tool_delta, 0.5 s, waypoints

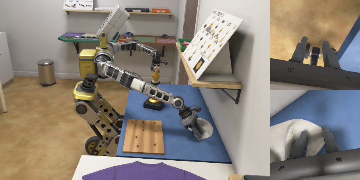R 366 734 1095, 60 74 -31, -46 0 -89, 33. L 188 739 1907, 0 100 0, 2 0 -100, 33. Base. Camera 751, 1 41 91, 100 -2 0

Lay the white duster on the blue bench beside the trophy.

R497500503500499500495 L500500500 B500500500
